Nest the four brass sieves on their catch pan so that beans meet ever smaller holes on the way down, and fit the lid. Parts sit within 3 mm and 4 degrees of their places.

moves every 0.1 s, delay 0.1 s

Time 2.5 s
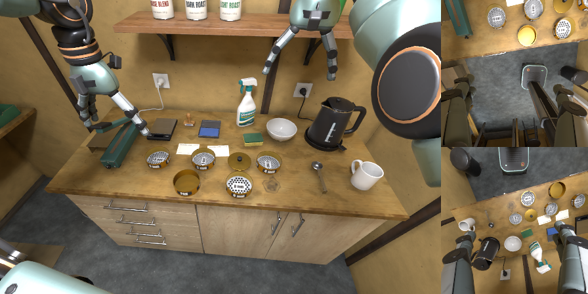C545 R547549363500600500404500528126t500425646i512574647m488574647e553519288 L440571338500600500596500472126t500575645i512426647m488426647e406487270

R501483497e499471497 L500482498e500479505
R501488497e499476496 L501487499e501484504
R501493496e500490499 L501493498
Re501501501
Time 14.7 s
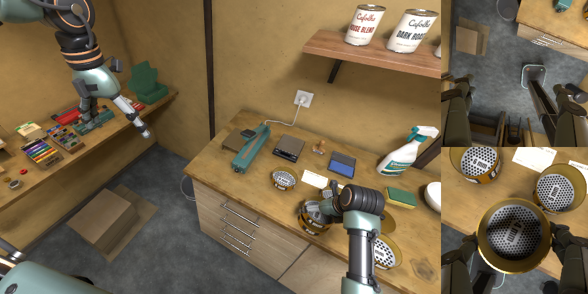C545 R590663332502594534600500494103t500438646i512558647m488558647e568630238 L440573338500600500596500472126t500575645i512426647m488426647e405487272

hold
hold
R501499498
hold
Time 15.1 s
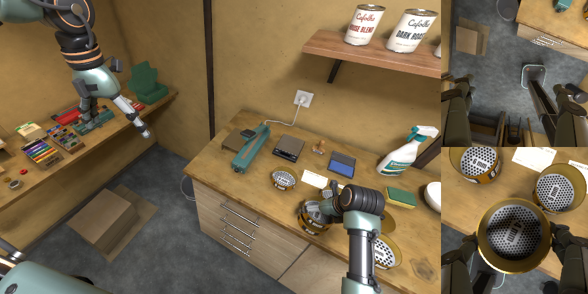C545 R590663332502594534600500494103t500438646i512558647m488558647e567630238 L440572338500600500596500472126t500575645i512426647m488426647e405487272

hold
hold
R500504498
R500509497
R500509497
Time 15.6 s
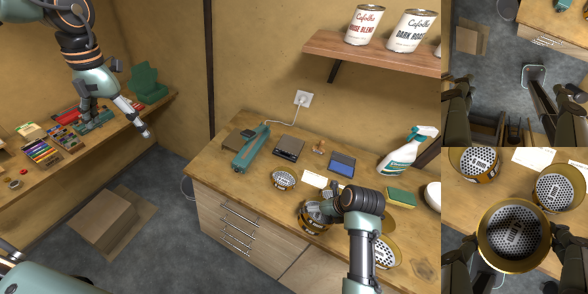C545 R590664331502594534600500494103t500438646i512558647m488558647e568630237 L440572338500600500596500472126t500575645i512426647m488426647e405487272

R500506499
R500505499
R500505499
R500504499
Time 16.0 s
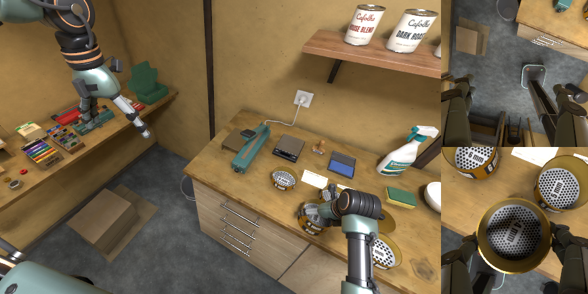C545 R590668331502594534600500494103t500438646i512558647m488558647e567630236 L440572338500600500596500472126t500575645i512426647m488426647e405487272

R500503499
hold
hold
hold
